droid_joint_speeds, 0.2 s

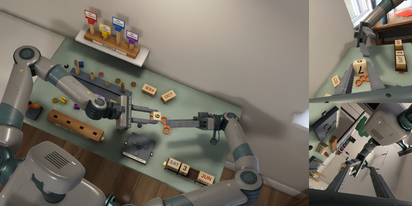R joints 92 53 -116 82 9 93 -54, 519 -229 973, -48 87 9, -40 -31 86, 60. L joints 88 24 -95 130 25 -48 60, 530 -153 948, 44 -80 -41, -90 -40 -19, 35. Torso joints 580. Base. Camera -94 -286 2269, 46 11 -88, 39 -92 9

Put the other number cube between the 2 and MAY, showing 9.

[0.00, 0.00, 0.00, 0.00, 0.00, 0.00, 0.00, 0.53, -0.38, -0.12, -0.01, 0.19, -1.23, -0.21, -0.19, 0.80, -0.001, 0.000, 0.000, 0.00]
